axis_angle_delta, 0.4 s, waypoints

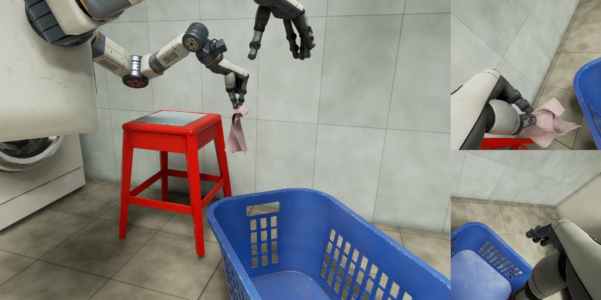R 457 -150 691, -1 -1 -100, 100 4 -1, 96, tips 15 -12 123, 21 106 124, 4 106 125, -13 107 122, -28 104 102. L 498 100 542, 9 -2 -100, -99 -8 -9, 0, tips 14 -39 125, 16 -53 126, 6 -45 63, -10 -43 56, -22 -42 51. Camera 46 -766 715, 41 86 -31, 90 -43 -1

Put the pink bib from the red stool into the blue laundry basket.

right position: 0.0 0.0 0.0; thumb: 0.0 0.0 0.0
left position: -0.2 -11.4 -7.7; rotation: 0.01 -0.14 -0.99 26.9; thumb: 0.5 -3.8 -2.0; index: 0.8 3.8 -2.3; middle: 0.0 0.0 0.0; ring: 0.0 0.0 0.0; little: 0.1 0.1 0.1
